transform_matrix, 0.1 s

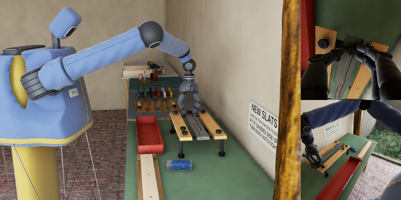R 712 290 139, 0 1 -100, 89 46 0, 32, tips 0 -28 177, 15 27 178, -15 27 178. Base. Camera 925 -1608 650, -22 95 -23, 97 22 -3
matrix: -0.461 0.888 -0.003 0.712 0.888 0.461 0.006 0.290 0.007 0.000 -1.000 0.139; gripper: 0.032; thumb: 0.000 -0.028 0.177; index: 0.015 0.027 0.178; middle: -0.015 0.027 0.178
base: 0.000 0.000 0.000

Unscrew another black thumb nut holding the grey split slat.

matrix: -0.453 0.892 -0.005 0.711 0.892 0.453 0.006 0.292 0.008 -0.001 -1.000 0.138; gripper: 0.026; thumb: 0.000 -0.023 0.177; index: 0.015 0.022 0.178; middle: -0.015 0.022 0.178
